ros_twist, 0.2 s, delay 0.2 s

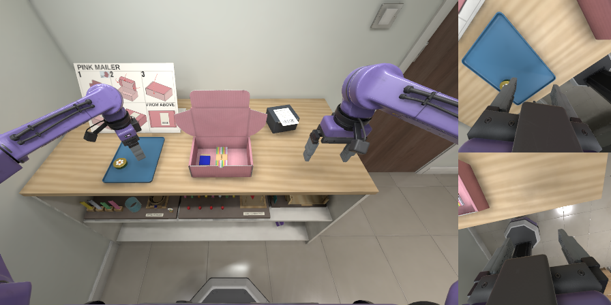R 450 -270 219, 0 0 -100, -2 -100 0, 94. L 561 333 117, 0 -1 -100, -78 -62 0, 71. Base. Head 0 50. Camera 127 0 618, 64 0 -77, 0 -100 0

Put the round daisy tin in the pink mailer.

right_twist: {linear: {x: 0.000, y: 0.000, z: 0.000}, angular: {x: 0.00, y: 0.00, z: 0.00}}
right_gripper: {position: 0.094}
left_twist: {linear: {x: 0.028, y: 0.164, z: -0.017}, angular: {x: 0.01, y: 0.01, z: -0.51}}
left_gripper: {position: 0.071}
cmd_vel: {linear: {x: 0.000, y: 0.000}, angular: {z: 0.00}}
head: {pan: 0.00, tilt: 0.00}
